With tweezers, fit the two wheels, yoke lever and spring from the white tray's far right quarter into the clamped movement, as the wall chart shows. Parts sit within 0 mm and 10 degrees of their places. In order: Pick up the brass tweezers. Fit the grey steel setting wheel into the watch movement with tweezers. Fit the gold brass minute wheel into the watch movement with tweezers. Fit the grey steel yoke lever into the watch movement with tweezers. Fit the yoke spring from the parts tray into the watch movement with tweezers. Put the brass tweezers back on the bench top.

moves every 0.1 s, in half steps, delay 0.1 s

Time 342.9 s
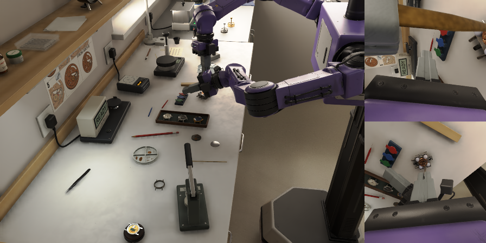C536 R515667566501599490584504554002e579600624 L492680552409539516536591482000e552636462

hold
hold
hold
hold
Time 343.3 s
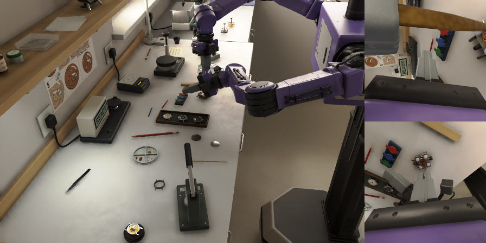C536 R515667566501599490584504554002e579600624 L492680552409539516536591482000e552636462

R500500502498498500500
hold
hold
hold
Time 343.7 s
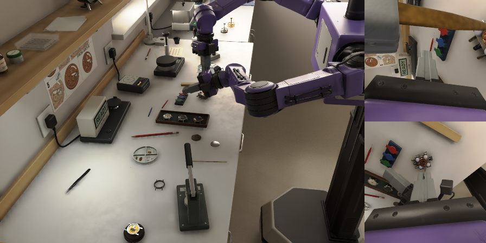C536 R515667567501599489584505555002e579600625 L492680552409539516536591482000e552636462

hold
hold
hold
hold
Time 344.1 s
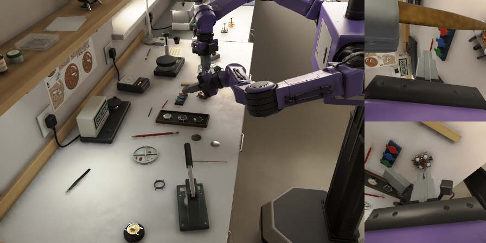C536 R515667567501599489584505555002e579600625 L492680552409539516536591482000e552635462

hold
R500502500
hold
hold
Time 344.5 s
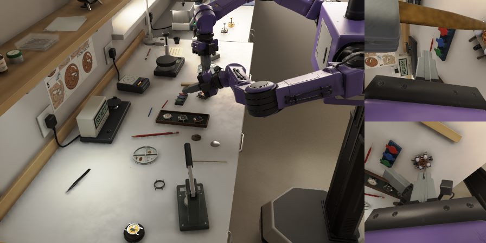C536 R515667567502599489584505555002e579600625 L492680552409539516536591482000e552635462

hold
hold
hold
hold
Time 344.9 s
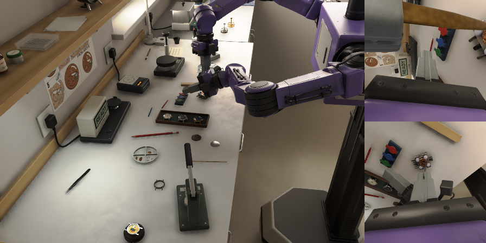C536 R515667567502599489584505555002e579600625 L492680552409539516536591482000e552635462

hold
hold
R500500500500502500500
hold
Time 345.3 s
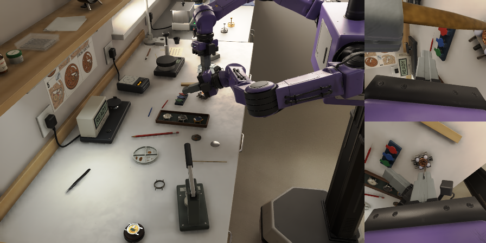C536 R515667567502599489584505555002e579600625 L492680552409539516536591482000e552636462

hold
hold
hold
hold
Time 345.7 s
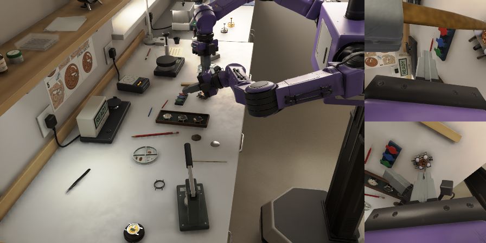C536 R515667567501599489584505554002e579600625 L492680552409539516536591482000e552636462

hold
hold
R500500500500500500507
hold
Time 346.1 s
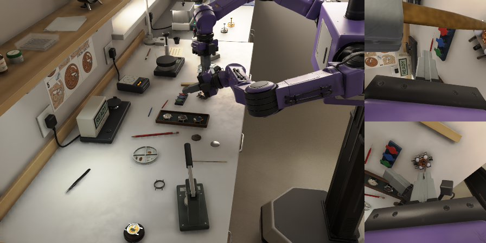C536 R515667567501599489584505554002e579600625 L492680552409539516536591482000e552636462

hold
hold
hold
hold
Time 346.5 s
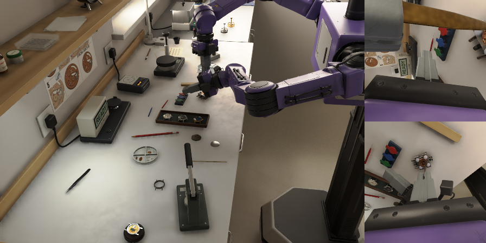C536 R515667567502599489584505554002e579600625 L492680552409539516536591482000e552635462

hold
hold
hold
hold
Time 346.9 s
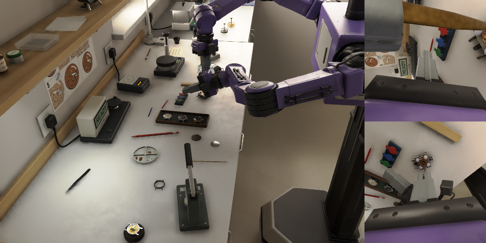C536 R515667567502599489584505554002e579600625 L492680552409539516536591482000e552636462

hold
R500498500
hold
R500496500
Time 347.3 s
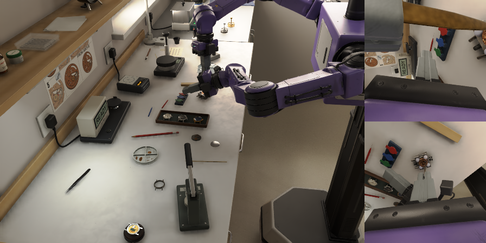C536 R515667567502599489584505554002e579600625 L492680552409539516536591482000e552636462

hold
hold
hold
hold
